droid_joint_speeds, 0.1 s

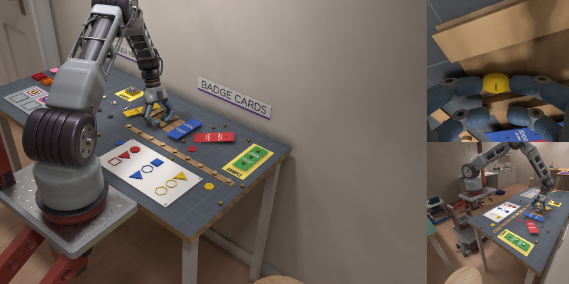R joints -27 59 83 -17 54 58, 813 214 807, -11 -32 -94, 95 -32 0, 25, tips 18 -22 130, 18 19 129, -18 17 129, -18 -17 130. Torso joints 448. Base. Camera -138 -694 1657, 67 46 -58, 59 -80 5

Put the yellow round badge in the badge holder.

[0.01, -0.09, 0.06, 0.00, 0.03, -0.02, 0.93, 0.000, 0.019, 0.001, 0.000, -0.020, 0.003, 0.000, -0.023, 0.002, 0.000, 0.019, 0.001, 0.000, 0.000, 0.000, 0.00]
